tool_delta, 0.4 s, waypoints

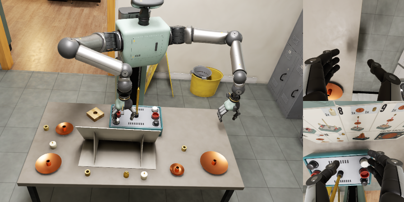R -56 1074 1097, 1 100 1, -100 1 -4, 71, tips 0 -45 145, 23 43 146, 0 44 147, -23 43 146. L 590 1143 1230, 0 100 0, 100 0 4, 71, tips 0 45 145, 23 -43 147, 0 -44 147, -23 -43 147. Base. Camera 1245, 6 65 76, 100 -9 0

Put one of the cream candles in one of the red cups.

R500499500500500500501t500500500i500500500m500500500r500500500 L501501500500500500501t500500500i500500500m500500500r500500500 B505495476
